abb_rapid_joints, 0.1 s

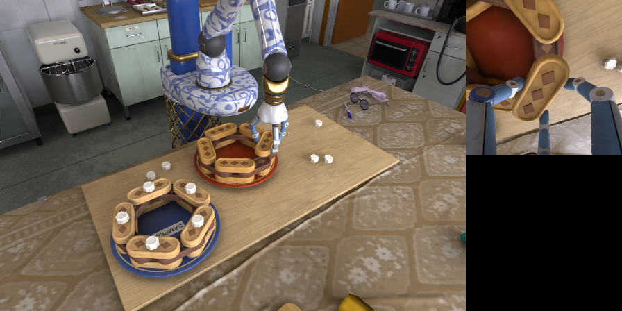R joints -4 33 -19 101 14 48 -54, 522 -82 132, -1 0 -100, 84 55 0, 67, tips 0 -43 147, 35 20 147, -36 20 147. Torso joints 512. Base. Camera 1100 -638 706, -64 45 -62, 58 81 -1
MoveAbsJ [-4.3,33.4,-18.9,101.2,13.9,48.1,-54.2], vmax, fine, tool0;
g_MoveTo 67.3;
Set_thumb [0.0,-43.0,146.7];
Set_index [35.3,20.4,146.8];
Set_middle [-35.8,20.5,146.8];
Set_torso [512.4];
Set_base [0.0,0.0,0.0];

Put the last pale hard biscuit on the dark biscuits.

MoveAbsJ [-4.1,34.4,-18.4,102.2,14.2,45.6,-54.4], vmax, fine, tool0;
g_MoveTo 52.4;
Set_thumb [0.0,-35.7,145.5];
Set_index [31.1,14.9,146.0];
Set_middle [-31.5,15.1,146.0];
Set_base [0.1,0.0,0.0];
